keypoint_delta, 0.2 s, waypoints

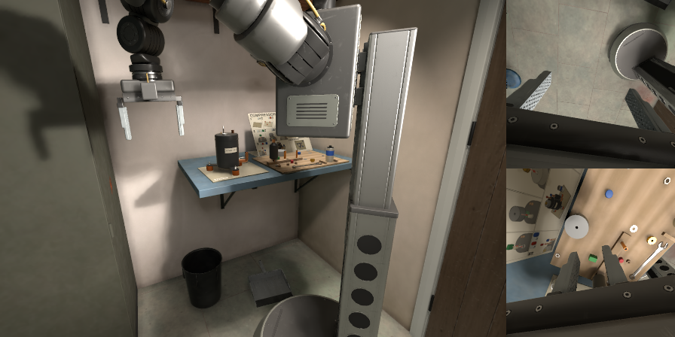R 200 138 1430, -1 100 0, 91 1 -41, 34. L -242 73 581, 0 100 0, 93 0 37, 110. Base. Camera 356, -1 28 96, 100 3 0

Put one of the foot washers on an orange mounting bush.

R520520515496500476505500525 L501500500 B500500500
